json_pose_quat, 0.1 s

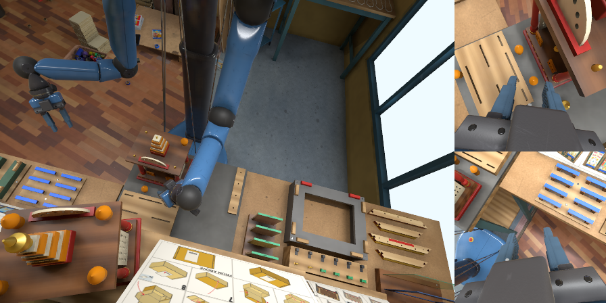R 407 -403 986, 44 37 -82, 64 -77 0, 44. L 541 68 963, -24 -48 -84, -83 56 -8, 44. Base. Camera 767 244 1822, -47 1 -89, -22 97 13
{"right": {"position": [0.407, -0.403, 0.986], "rotation": [0.104, -0.897, -0.325, -0.282], "gripper": 0.044}, "left": {"position": [0.541, 0.068, 0.963], "rotation": [0.228, 0.441, -0.852, 0.165], "gripper": 0.044}, "base": [0.000, 0.000, 0.000]}

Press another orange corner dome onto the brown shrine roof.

{"right": {"position": [0.408, -0.403, 0.986]}, "left": {"position": [0.540, 0.066, 0.935], "rotation": [0.217, 0.386, -0.888, 0.124]}}
